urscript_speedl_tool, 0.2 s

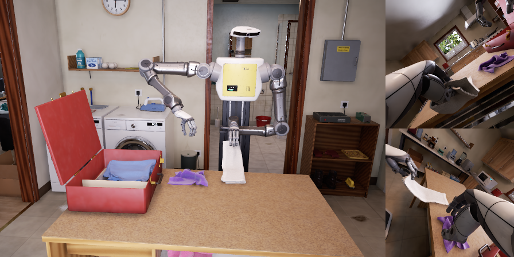R -16 516 1764, 11 99 -9, 76 -14 -64, 44, tips 14 21 134, 25 81 135, 6 81 135, -12 81 132. L 258 609 1835, -4 79 -61, 6 61 79, 0, tips 18 -48 132, 26 -63 136, 6 -62 136, -11 -55 132. Base. Camera 729, 0 27 96, 100 -1 0

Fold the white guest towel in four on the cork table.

speedl(in_tool([0.000, 0.000, 0.000, 0.00, 0.00, 0.00]), a=5) # right
rq_move(147) # right
set_thumb([0.000, 0.000, 0.000]) # right
set_index([0.000, 0.000, 0.000]) # right
set_middle([0.000, 0.000, 0.000]) # right
set_ring([0.000, 0.000, 0.000]) # right
speedl(in_tool([-0.001, -0.081, -0.015, 0.00, 0.00, 0.00]), a=5) # left
rq_move(255) # left
set_thumb([0.000, 0.000, 0.000]) # left
set_index([0.000, 0.000, 0.000]) # left
set_middle([0.000, 0.000, 0.000]) # left
set_ring([0.000, 0.000, 0.000]) # left
set_base([0.000, 0.000, 0.00])
